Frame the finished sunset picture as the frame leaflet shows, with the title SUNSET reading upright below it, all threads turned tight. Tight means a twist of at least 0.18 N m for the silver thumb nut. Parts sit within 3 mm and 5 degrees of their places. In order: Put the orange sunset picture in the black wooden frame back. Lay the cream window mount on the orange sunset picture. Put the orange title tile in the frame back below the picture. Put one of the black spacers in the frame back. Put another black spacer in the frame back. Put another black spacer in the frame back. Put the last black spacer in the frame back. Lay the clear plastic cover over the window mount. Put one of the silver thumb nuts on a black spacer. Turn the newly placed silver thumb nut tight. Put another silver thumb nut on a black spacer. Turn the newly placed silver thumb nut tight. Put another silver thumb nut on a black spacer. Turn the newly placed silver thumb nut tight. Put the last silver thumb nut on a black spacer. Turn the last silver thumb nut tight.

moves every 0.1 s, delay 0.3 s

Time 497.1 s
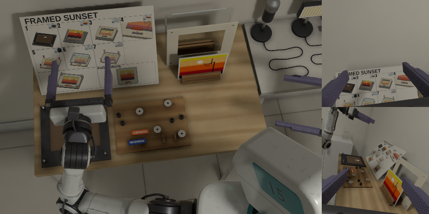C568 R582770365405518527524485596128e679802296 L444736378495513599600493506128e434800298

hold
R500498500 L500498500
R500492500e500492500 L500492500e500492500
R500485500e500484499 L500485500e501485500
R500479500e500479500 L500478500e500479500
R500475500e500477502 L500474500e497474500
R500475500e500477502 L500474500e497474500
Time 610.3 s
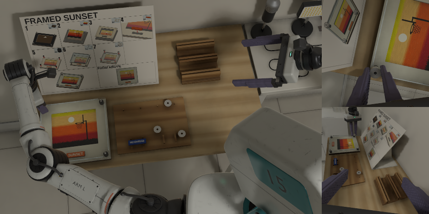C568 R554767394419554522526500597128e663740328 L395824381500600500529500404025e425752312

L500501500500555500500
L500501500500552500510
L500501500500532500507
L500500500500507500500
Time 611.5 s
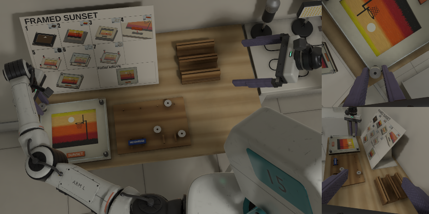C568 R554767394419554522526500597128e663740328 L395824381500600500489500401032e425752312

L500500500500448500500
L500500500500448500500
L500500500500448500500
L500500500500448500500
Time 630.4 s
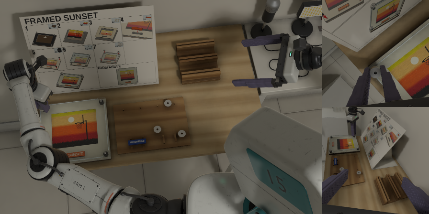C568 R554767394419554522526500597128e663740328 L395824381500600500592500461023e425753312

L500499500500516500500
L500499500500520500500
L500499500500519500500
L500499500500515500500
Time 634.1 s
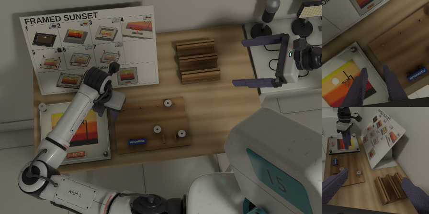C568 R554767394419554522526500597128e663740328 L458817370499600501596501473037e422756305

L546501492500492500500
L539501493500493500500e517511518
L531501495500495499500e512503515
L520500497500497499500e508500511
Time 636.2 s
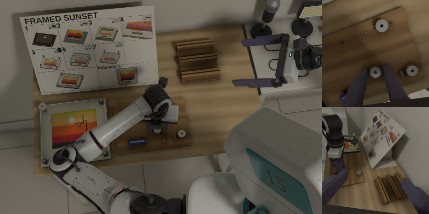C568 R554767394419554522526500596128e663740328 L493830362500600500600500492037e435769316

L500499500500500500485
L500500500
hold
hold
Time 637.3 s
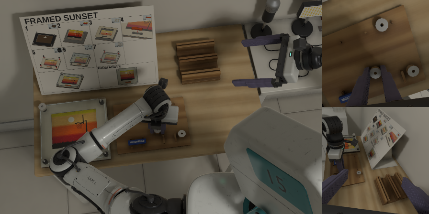C568 R554767394419554522526500597128e663740328 L493829362500600500600500492025e435768316

L475482512499475500500
L467486517500466500500
L460490521500458501500
L454494522500453501500
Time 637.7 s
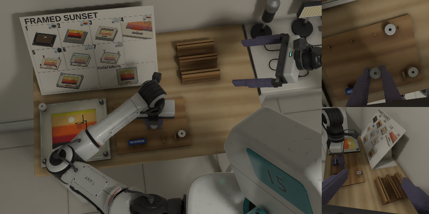C568 R554767394419554522526500597128e663740328 L488822365500600500599500511025e432765315

L452496524500450501500
L451499524500450501500
L453500523501452501500
L459501520501457501500
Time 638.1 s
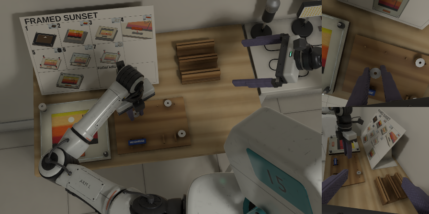C568 R554767394419554522526500596128e663740328 L470818374500600499572500569025e429762313

L465503518501464501500
L474505514501474501500
L483506509501482501500
L490505505500490501500
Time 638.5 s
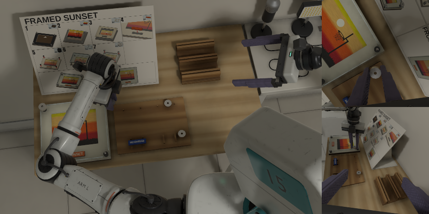C568 R554767394419554522526500596128e663740328 L451818384500600499512501599025e429761313

L496504502500496500500
hold
L500501500
hold
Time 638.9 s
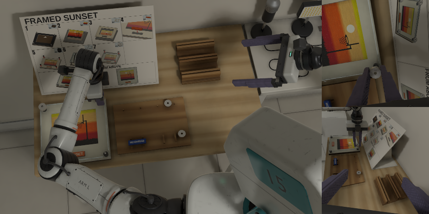C568 R554767394419554522526500596128e663740328 L444820387500600500488500599025e430761314

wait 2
L500503499
L500505499
L500506500
L501506500
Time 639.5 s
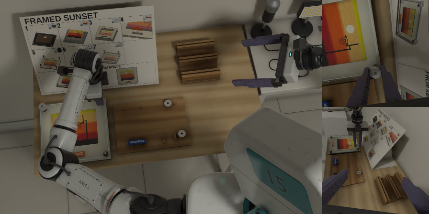C568 R554767394419554522526500596128e663740328 L444821387500600500488500599025e430761314

L500500500
hold
hold
hold
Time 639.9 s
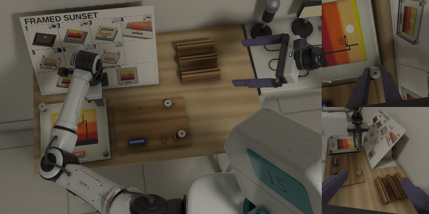C568 R554767394419554522526500597128e663740328 L444822387500600500488500599025e430762314

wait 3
L500501499
hold
L501501498
L501502499
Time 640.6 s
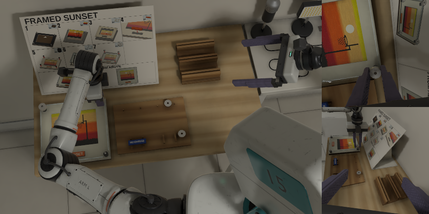C568 R554767394419554522526500597128e663740328 L444822387500600500488500599025e429762314

L502502500
L502502501
L502502502
L501502502
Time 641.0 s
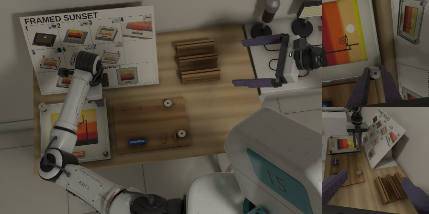C568 R554767394419554522526500597128e663740328 L444822387500600500488500599025e429762314

L500502502
L499502502
L499502502
L498502501
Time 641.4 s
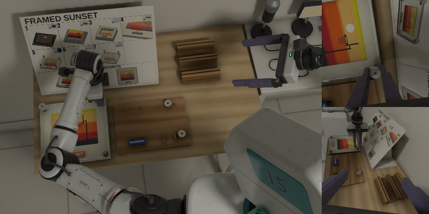C568 R554767394419554522526500596128e663740328 L444822387500600500488500599025e430762314

hold
L498500499
L498500498
L499500498
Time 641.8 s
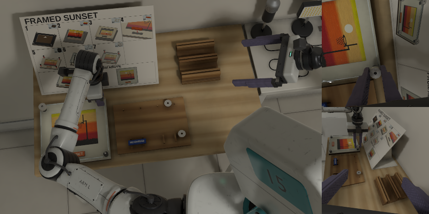C568 R554767394419554522526500596128e663740328 L444823388500600500488500599025e430762314

hold
L500500498
hold
L501500498
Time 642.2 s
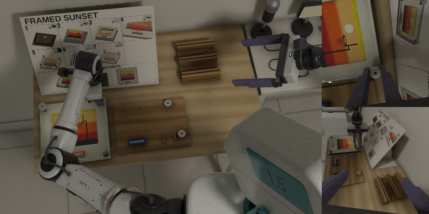C568 R554767394419554522526500596128e663740328 L444823387500600501488499599025e430762314

hold
L501500499
L500500500
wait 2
L499502499
L499504499
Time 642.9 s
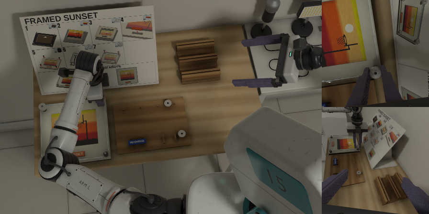C568 R554767394419554522526500597128e663740328 L444823387500600500488500599025e430762314

L500505499
hold
hold
L499501500500522500505
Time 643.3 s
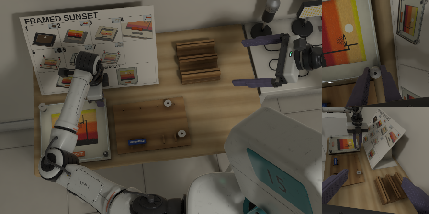C568 R554767394419554522526500596128e663740328 L444823387500600500488500599025e430762314

L499501499500544501500
L499501499500552501500
L499501499499553500500
L499501499499553500500
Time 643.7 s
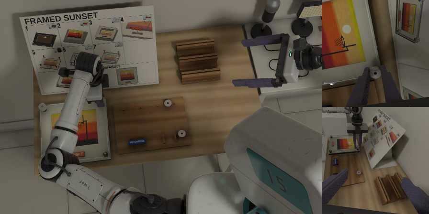C568 R554767394419554522526500597128e663740328 L444824387500600500510500599025e429761314

L499501499500553500500
L499501499500553501500
L499501499500554501500
L499501499500554500500
